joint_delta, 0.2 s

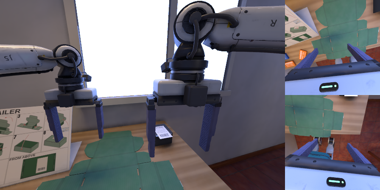R joints 145 32 -106 100 -42 97 -115, 351 -125 1043, 0 0 -100, 0 -100 0, 128. L joints 132 28 -111 79 -55 98 -134, 480 170 1007, 0 0 -100, 0 -100 0, 128. Torso joints 203. Base. Head -7 13. Camera 163 -11 1224, 97 -12 -23, -12 -99 0

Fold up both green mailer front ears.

R501502500502500499500500 L500498500499500501500500 B500500546
